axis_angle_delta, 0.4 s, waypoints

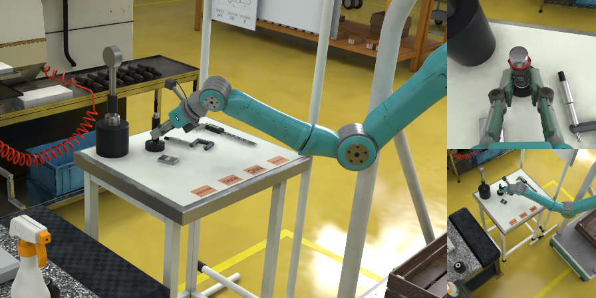R 747 -688 55, 17 -73 -66, -98 -22 -1, 21. Camera 1902 586 751, -69 -61 -39, -68 73 7

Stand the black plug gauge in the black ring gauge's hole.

position: 0.0 0.0 -0.1; rotation: 0.73 -0.66 0.14 0.1; gripper: 5.3
